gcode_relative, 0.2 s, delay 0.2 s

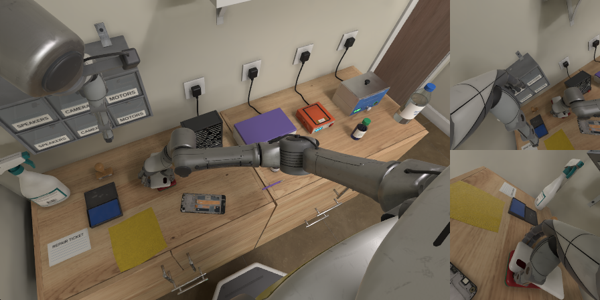R 605 188 35, 0 1 -100, 31 95 1, 67, tips 12 9 134, 26 92 135, 7 92 136, -11 47 60. L 516 223 524, 0 0 -100, -100 0 0, 104, tips 9 10 133, 25 -112 135, 6 -113 135, -11 -113 131. Camera 132 166 882, 49 -25 -84, -43 -90 2

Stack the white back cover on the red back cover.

T1 G91 G1 X-0.7 Y0.0 Z-3.3 A0.0 B0.0 C0.0 S51.2
